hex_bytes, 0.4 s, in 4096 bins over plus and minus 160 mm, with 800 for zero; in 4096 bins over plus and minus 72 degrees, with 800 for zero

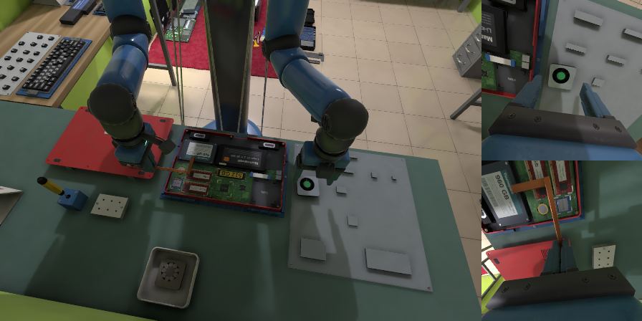R -226 567 324, 0 100 0, -15 0 -99, 7. L 193 572 296, 0 100 -1, 100 0 -8, 76. Base. Camera 633, 1 86 52, 100 -2 0

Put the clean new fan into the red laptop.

800800800800800800FFF8067FA91480780C7E4317800800800
